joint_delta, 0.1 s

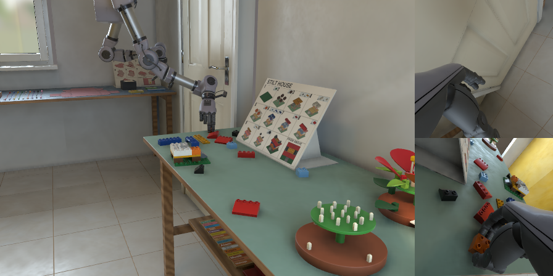R joints 16 -2 50 -40 -76 113, 447 -359 21, 0 0 -100, -15 -99 0, 33, tips 15 23 124, 23 71 125, 5 71 125, -11 40 66, -27 37 59. L joints -29 11 126 -4 -89 -1, 218 358 152, -47 26 -85, -88 -3 48, 96, tips 15 12 123, 26 -105 124, 5 -106 125, -16 -106 122, -39 -101 104. Torso joints 576. Base. Camera 217 -2030 428, 12 96 -26, 99 -12 0

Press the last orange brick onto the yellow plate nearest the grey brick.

R500500500500500500493t500503500i500495500m500495500r500500500l500500500 L500501500501499500500l500499499 B500500500
